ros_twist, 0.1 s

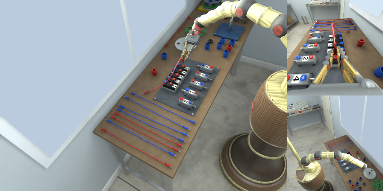R 675 -261 965, 22 84 -49, 97 -25 0, 12. Base. Camera 492 892 2012, 27 -57 -78, -95 -30 -11

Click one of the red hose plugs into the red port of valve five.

twist: {linear: {x: -0.006, y: -0.001, z: -0.032}, angular: {x: 0.05, y: -0.01, z: 0.01}}
gripper: {position: 0.000}
cmd_vel: {linear: {x: 0.000, y: 0.000}, angular: {z: 0.00}}
